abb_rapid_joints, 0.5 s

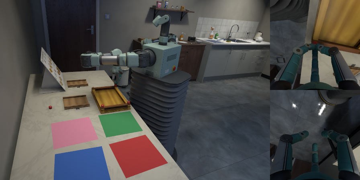R joints 106 63 -112 128 120 -96 32, 382 -301 120, 0 0 -100, 50 86 0, 42, tips 0 -29 147, 25 15 146, -25 14 147. L joints 82 40 -90 137 117 -110 58, 334 150 82, 0 0 -100, -26 97 0, 1, tips 0 9 147, 7 -4 148, -7 -4 148. Torso joints 339. Base. Camera -637 1190 693, 53 -73 -43, -78 -62 9
T_ROB_R: MoveAbsJ [106.3,63.3,-111.5,127.5,120.3,-95.9,31.9], vmax, fine, tool0;
T_ROB_R: g_MoveTo 42.2;
T_ROB_R: Set_thumb [0.0,-28.8,146.9];
T_ROB_R: Set_index [25.2,14.8,146.4];
T_ROB_R: Set_middle [-25.4,14.5,146.9];
T_ROB_L: MoveAbsJ [81.8,40.4,-90.3,137.4,117.3,-110.5,57.6], vmax, fine, tool0;
T_ROB_L: g_MoveTo 0.6;
T_ROB_L: Set_thumb [0.0,8.7,146.9];
T_ROB_L: Set_index [7.3,-4.4,147.5];
T_ROB_L: Set_middle [-6.7,-3.7,147.8];
Set_torso [338.8];
Set_base [0.0,0.0,0.0];

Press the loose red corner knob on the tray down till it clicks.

T_ROB_R: MoveAbsJ [106.4,63.2,-111.5,127.4,120.5,-96.0,31.9], vmax, fine, tool0;
T_ROB_R: g_MoveTo 42.0;
T_ROB_R: Set_thumb [0.0,-28.9,146.9];
T_ROB_R: Set_index [25.3,14.9,146.4];
T_ROB_R: Set_middle [-25.6,14.5,146.9];
T_ROB_L: MoveAbsJ [79.1,40.4,-90.5,136.8,114.5,-110.5,57.1], vmax, fine, tool0;
T_ROB_L: g_MoveTo 0.0;
T_ROB_L: Set_thumb [0.0,3.1,145.5];
T_ROB_L: Set_index [0.1,-0.2,144.1];
T_ROB_L: Set_middle [1.4,0.3,144.4];
